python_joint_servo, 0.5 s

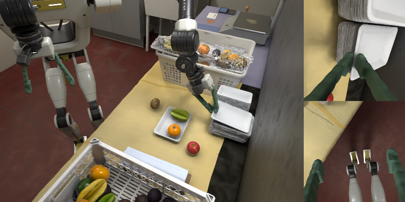R joints 160 -2 -114 94 -61 37 -172, 512 14 1077, 0 0 -100, 0 -100 0, 124. L joints -29 130 23 99 -43 -23 87, 630 620 881, 41 42 -81, 57 58 59, 4. Torso joints 404. Camera 1147 177 1533, -69 22 -69, 30 95 0
right.servo_j([2.792, -0.040, -1.987, 1.642, -1.073, 0.648, -3.010])
right.gripper.move(0.124)
left.servo_j([-0.510, 2.261, 0.394, 1.723, -0.753, -0.410, 1.523])
left.gripper.move(0.004)
torso.move(0.404)

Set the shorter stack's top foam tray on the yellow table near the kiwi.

left.servo_j([-0.489, 2.255, 0.395, 1.791, -0.787, -0.430, 1.566])
left.gripper.move(0.001)
